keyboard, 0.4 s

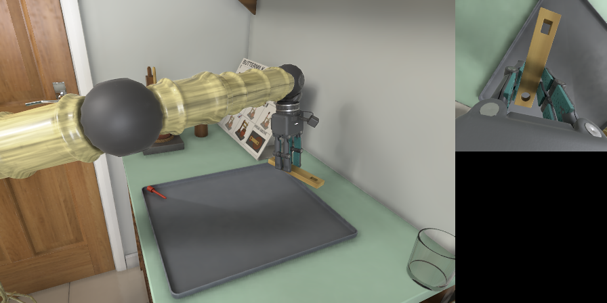R 188 410 736, 10 98 -16, -74 -4 -68, 34. Base. Camera 521, 1 46 89, 100 -3 0

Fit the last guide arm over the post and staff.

> a67 r53 w40 i1 q21 j4 x34
